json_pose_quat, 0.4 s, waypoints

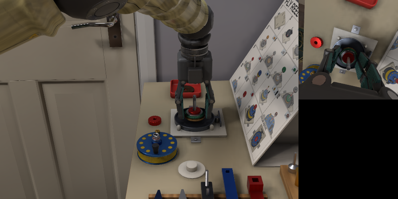R 810 103 47, 0 0 -100, 96 -30 0, 55. Camera 522 -711 548, 18 86 -48, 97 -24 -6
{"arm": {"position": [0.810, 0.103, 0.047], "rotation": [0.000, -0.805, -0.594, -0.002], "gripper": 0.055}}

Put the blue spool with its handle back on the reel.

{"arm": {"position": [0.806, 0.101, 0.102], "rotation": [0.001, -0.805, -0.593, -0.001]}}
